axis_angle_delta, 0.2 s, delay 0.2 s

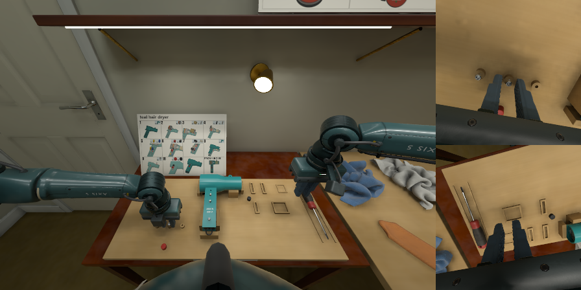R 372 -250 913, 1 0 -100, 0 100 0, 14. L 347 173 762, 0 0 -100, 0 -100 0, 21. Base. Head 0 38. Camera 116 0 1289, 79 0 -61, 0 -100 0

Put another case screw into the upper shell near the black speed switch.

right position: 0.0 0.0 0.0
left position: 0.0 0.0 0.0; rotation: -0.31 -0.95 -0.05 0.1; gripper: 0.0
